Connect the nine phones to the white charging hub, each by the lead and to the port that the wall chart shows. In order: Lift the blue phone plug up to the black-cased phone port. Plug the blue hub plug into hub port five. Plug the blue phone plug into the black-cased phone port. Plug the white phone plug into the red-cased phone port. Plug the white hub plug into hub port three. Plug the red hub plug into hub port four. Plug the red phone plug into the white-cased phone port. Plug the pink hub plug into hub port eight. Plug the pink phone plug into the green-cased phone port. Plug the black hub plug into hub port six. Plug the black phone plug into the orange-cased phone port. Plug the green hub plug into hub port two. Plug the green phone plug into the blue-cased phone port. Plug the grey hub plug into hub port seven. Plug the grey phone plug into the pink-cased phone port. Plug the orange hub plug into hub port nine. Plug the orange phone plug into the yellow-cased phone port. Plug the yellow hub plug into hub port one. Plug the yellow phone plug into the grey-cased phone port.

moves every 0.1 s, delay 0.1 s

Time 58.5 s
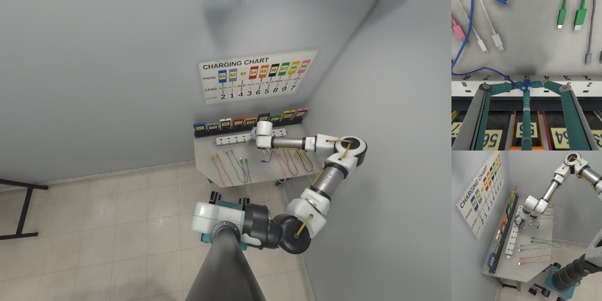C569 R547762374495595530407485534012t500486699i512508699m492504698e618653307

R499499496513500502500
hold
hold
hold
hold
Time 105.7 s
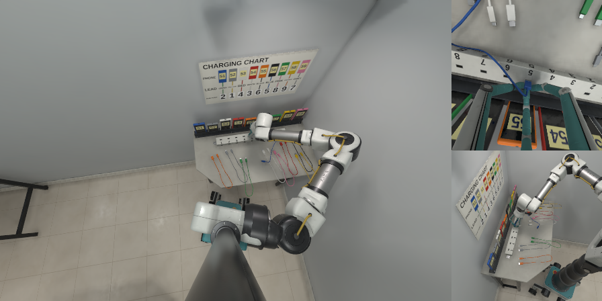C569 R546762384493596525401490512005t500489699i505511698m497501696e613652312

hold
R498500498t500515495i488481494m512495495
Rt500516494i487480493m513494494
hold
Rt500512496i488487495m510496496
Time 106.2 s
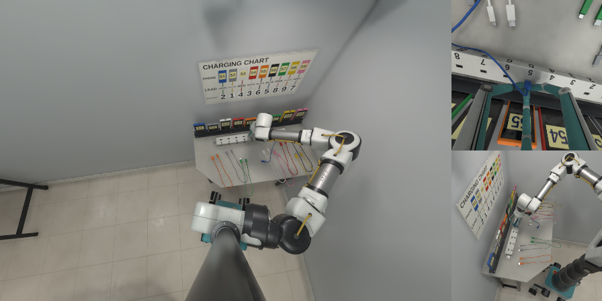C569 R546763383493596525401490512005t500489699i505511698m497501696e613651312

Rt500504499i496495499m503499499
Rt500499500i501500500m499500500
Rt500499500i501500500m499501500
Rt500498500i502500500m499501500
Rt500498500i502501500m498501500
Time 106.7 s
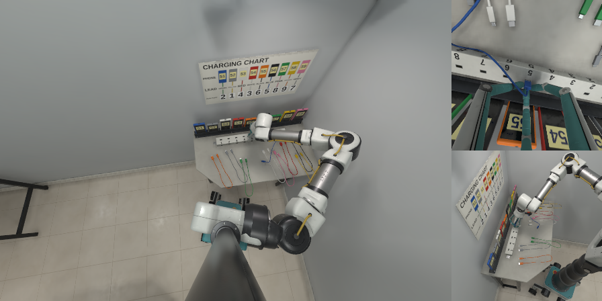C569 R546763383493597525401490512009t500486699i506513699m495502697e613651312

Rt500494500i506501500m493504500
Rt500494500i508499500m490506501
Rt500497500i507498500m491506502
Ri505498500
R499498499500501500500i502498501m497502502
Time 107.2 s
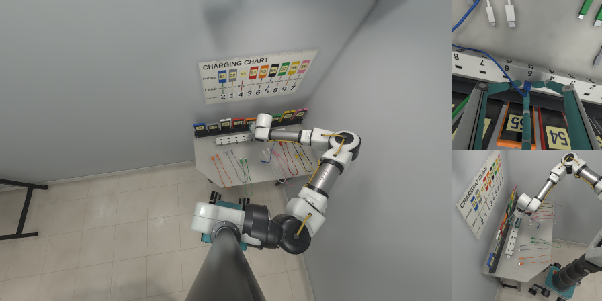C569 R546763383493597525401490512024t500480699i515512699m485508698e613651312

R499495499499504500500i501499501
R499492499498508501500
R498489500497511501500m500501500
R498488500496513501500
R498487500496513501500
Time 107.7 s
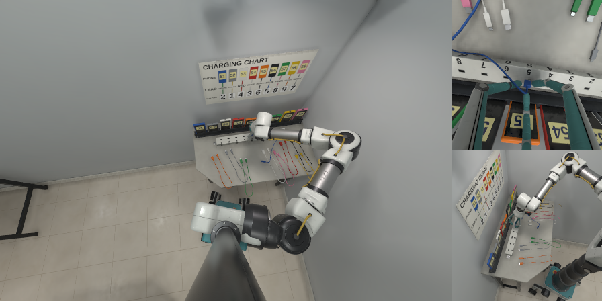C569 R546761383494597523403489521026t500480699i517510700m483510700e613650312

R498488500497512501500
R499492499498509500500
hold
hold
Rt500502501i497498500m503498500
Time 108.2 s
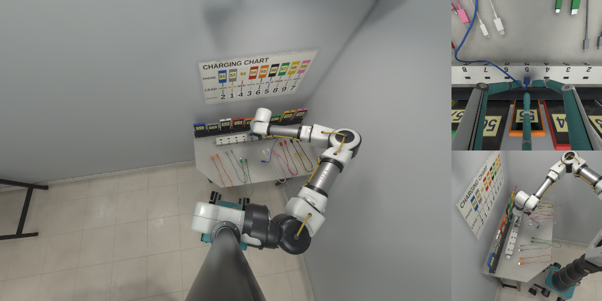C569 R546757383497598520407490535026t500480699i517510700m483510700e611648313

Rt500507501i496497500m505497500
Rt500505500i496497500
Rt500506500i495497500m505497500
Rt500502499i499499499m501499499
Rt500507498i493496497m507496497
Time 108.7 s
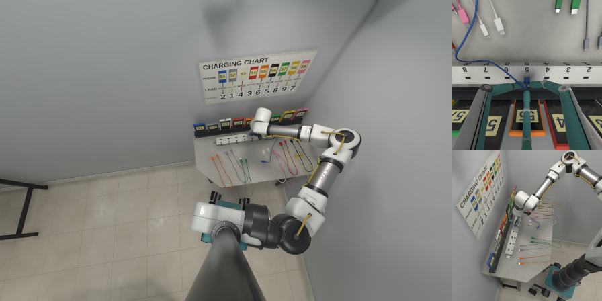C569 R546757383497598520407490535011t500488700i511506699m490506699e611648313

Rt500502500i498499500m502499500
R498500499t500504499i495497499m505497499
R498502499t500509497i488493496m511493496
R499503499t500514494i483490492m517490492
R499504499t500510497i488493495m511494496
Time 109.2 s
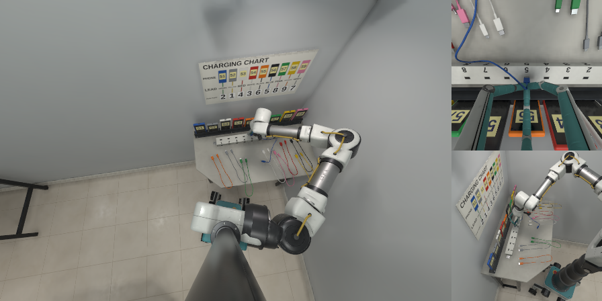C569 R546758383497598520407490535000t500494698i505503698m497502697e611649313

R499505499t500506498i492495497m506496497
R499506498t500504499i495496498m504497499
R499507498t500502499i497498499m502498499
R500507498t500501500i498498500m501499500
R500508498t500498502i501499501m499500501
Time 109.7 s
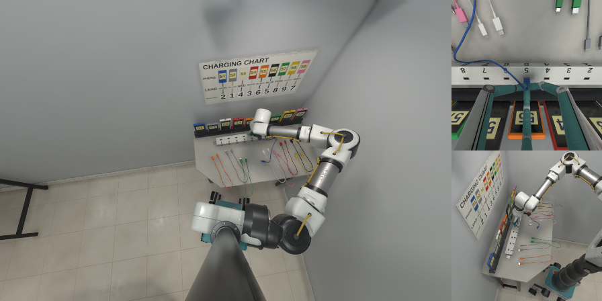C569 R546759383497598521407489535000t500494697i505504698m495503698e611649314

R500509498t500502500i497497499m503498499
R500511498i496496499m504497498
Rt500501500i498497499m503498498
R499510498t500499501i499497500m501499499
hold
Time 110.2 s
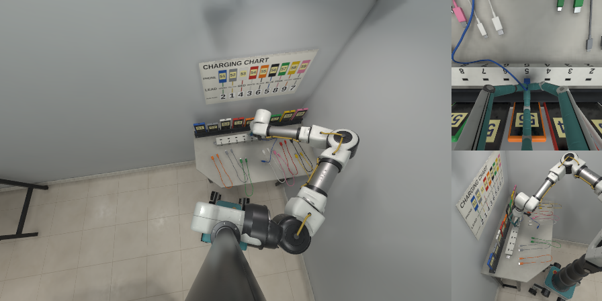C569 R546760384497598521407489535000t500495697i505505697m494504698e611650314

R499509497t500501501i497496500m504497499
Rt500502500i496496499m505496498
hold
Rt500501500i497496499m503497499
Rt500500501i499497500m502498499
hold
Ri498497500
hold
R499506497t500499501i499497500
R499503497m502498499
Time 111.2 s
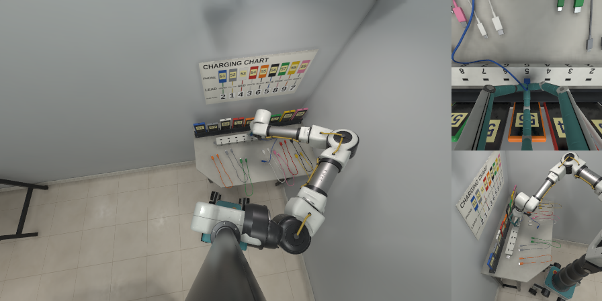C569 R546760384497598521407489535000t500495697i505505698m494504698e611650314

R499499497t500496501i502499501m499500500
R499496497t500491502i507502502m494503501
R499493498t500488502i510504502m491505501
R499489499t500490501i510504501m492505501
R499484500
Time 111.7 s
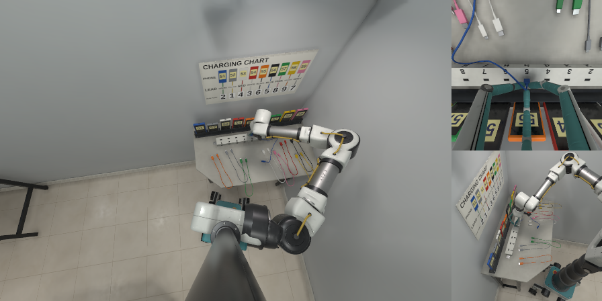C569 R546759382497598520407490535014t500486699i511507699m489507699e611650313

R498479501i502501500e501487498
R498472501e501482497
R498465501i499500500
R499463499
R499467499
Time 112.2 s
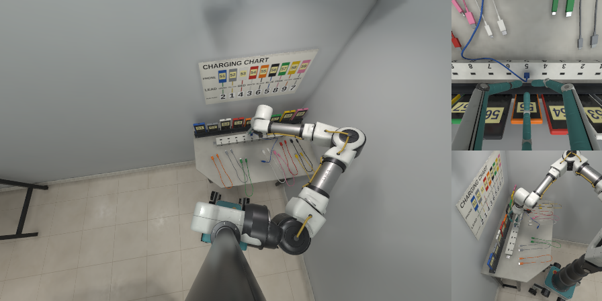C569 R546749383497598521407489535024t500481699i516509700m484509700e612643312

R499478499
hold
hold
hold
R499501493t500502500i498499500m502499500
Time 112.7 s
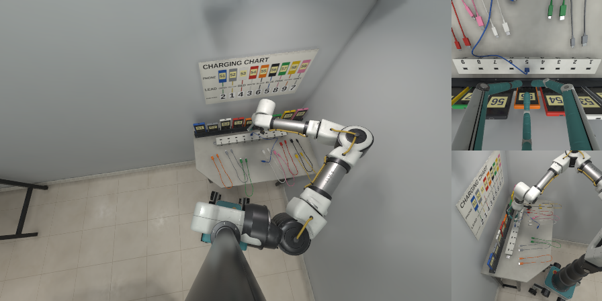C569 R546741383497598520407490535024t500481699i516509700m484509700e613639310

R501504484t500504499i494497498m505496498
R504509471t500513496i483490494m517490494
R506514462t500502499i497498499m503498499e520505483
R505521463498500500500t500497502i506503503m495503503
R503527471496500500500t500494503i508505503m492505503
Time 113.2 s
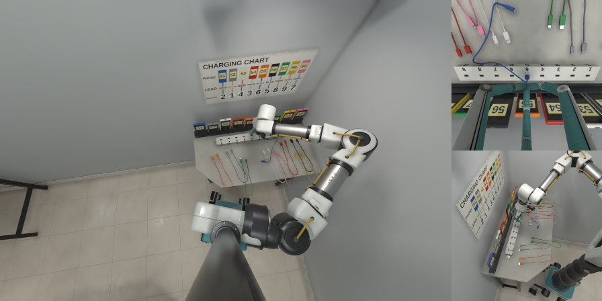C569 R548744373497598521407490535006t500488697i507504697m493504697e618641306

R501535484494501499500
R500538495493501499500
R499534500493501499500
R498524501495501499500
R498512500
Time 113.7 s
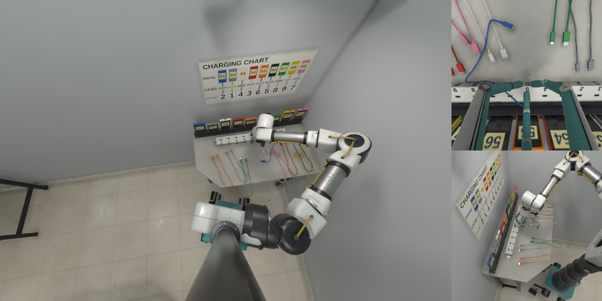C569 R548758368498599513407493537018t500484700i513508699m487508699e616647309

hold
R499500499
hold
hold
R502499491e505498495
R506499482e512496489
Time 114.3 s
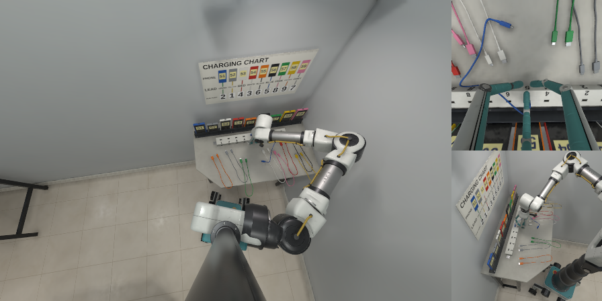C569 R548762368498599511407494537018t500484700i513508699m487508699e615649310

R512499467500498500500e521496480
R516498458500495500500
R518499455499485500500
R518499460499474499500e529507467
R517499468498462499500e526506469
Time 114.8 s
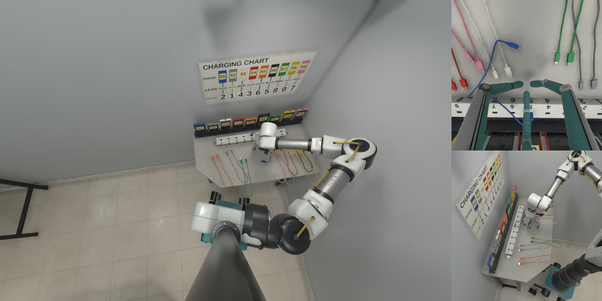C569 R555762354497599510404495528018t500484700i513508699m486508699e626649299

R515499474498454499500e521504473
R515499477499450499500e519507473
R514499478499449500500e517504474
R513499479500451500500
R512499481500455501500e514503477
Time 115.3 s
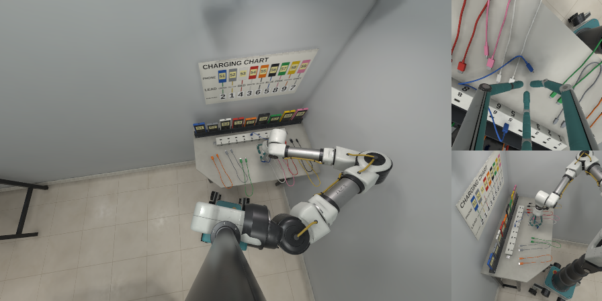C569 R561762343493600506406495468018t500484700i513508699m486508699e632650290

R509499485501464501500e513507479
R507499489501473501500e510509483
R504499493500485500500
R501499497500493500500
R499499499
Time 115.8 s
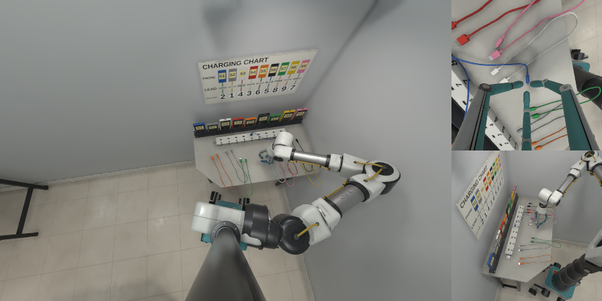C569 R564762337490599502434495425018t500484700i513508699m486508699e636652283

hold
hold
R500503499499501506500t500503499i497498499m503499499
R502507499499502513500t500507497i492495497m508496497
R505510499498502520500t500502500i498499500m502499500
R506511499498503523500t500497501i503502501m498501501
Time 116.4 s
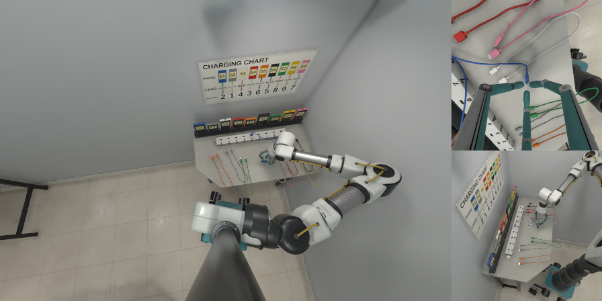C569 R565763337484599501435490425010t500488698i510505698m490506698e638653280

R505512500498503524500m496502502
R504513500498503523500
R503512501498502520500
R502512500498502516500
R501512500499501510500
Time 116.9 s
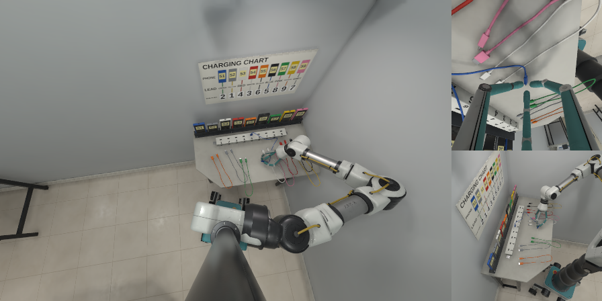C569 R565768337452588499439466428016t500485699i513507699m488507700e642659270

R500511499
R499508499
R498506499e499501503
hold
Rt500502500i499499500m502499500
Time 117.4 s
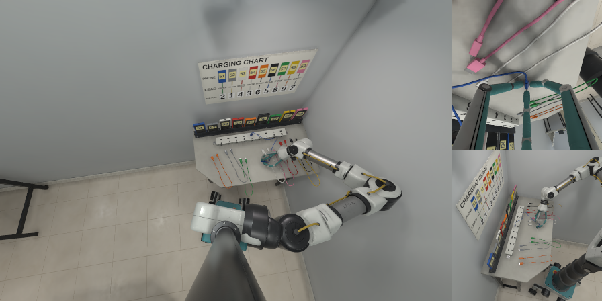C569 R565772337444583499442460429015t500486699i513507699m488507700e641661270

Rt500503501i497498501m504497500
Rt500503501m504497500
Rt500504501i496498500m501500500
Rt500505500i499499499
Rt500502499i496498498m504497498
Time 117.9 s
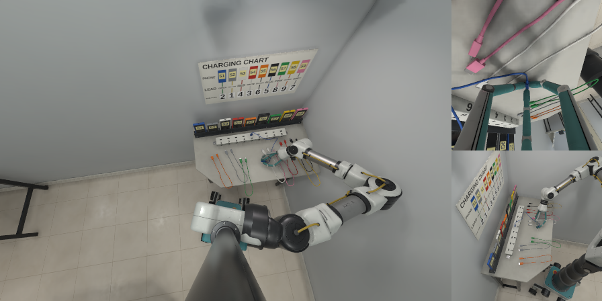C569 R565772337444583499442460429009t500490700i510506700m490506700e641661271

Rt500505497i490494496m510493496
Rt500507497i487492495m514491495
Rt500508497m514492495
hold
Rm513493495
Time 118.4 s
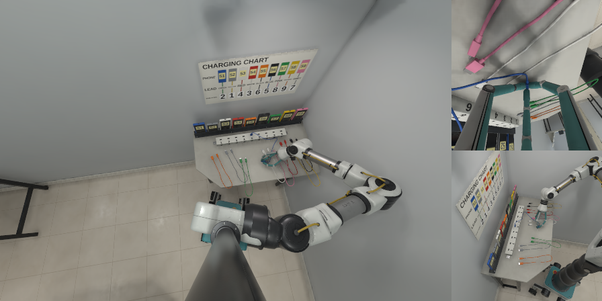C569 R565772337444583498442460429006t500492699i508505699m491505700e642661271

R499496499
R499491499501500499500
R498481499505499496500
R498475498508498493500t500507498i492492497m505497498
R497478498508498494500t500506498i494492497m499501500
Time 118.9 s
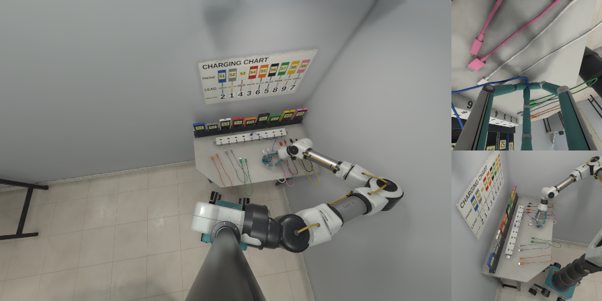C569 R565769337446584500442463428000t500492699i507506699m498501697e643659267

Ri494491497
hold
R499499500i495490497
hold
hold
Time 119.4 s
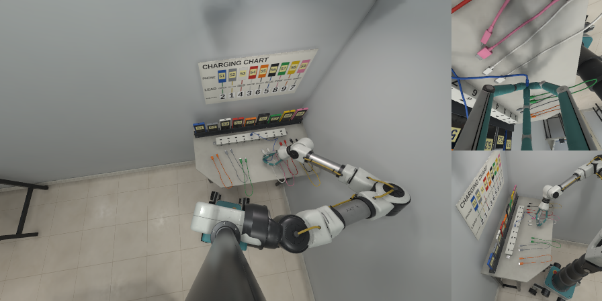C569 R565765337450586504441470425001t500492699i507506699m497502697e643658265

R499502499t500505498i496492497m498502501
R499507499t500509496i490488494m504498499
R498512499t500516493i482483490m516491492
R498514499t500519492i478480487m521488489e498503506
R498513499t500524489i473477483m522487487
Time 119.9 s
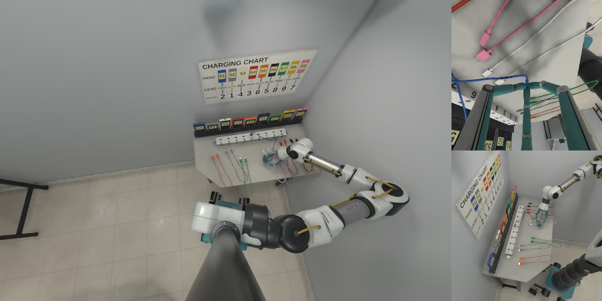C569 R565767337450586504441469425000t500493698i507505699m499501697e643659266

R499511499t500523490i469484483m523486486
Rt500515494i476491489m514490492
R499503499t500498500i494502498m494498501
Rt500484505i507511503m477502507
Rt500484505i508512503m476503507
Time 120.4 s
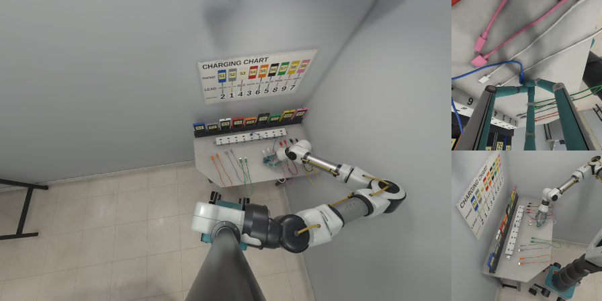C569 R565771337450586504441470425003t500501695i507492696m511505692e642660268

Rm481505506
Rt500496501i501507501m494502502
hold
R499498499t500498500m499499500
R499493499t500499500
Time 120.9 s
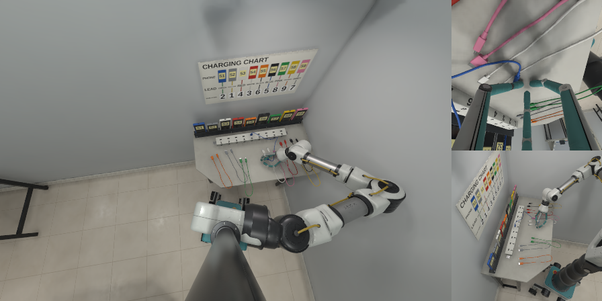C569 R565772337450586504441470425017t500485700i513507700m487508700e642660268

R499487499
R498483500
R498484500
R498489500
hold
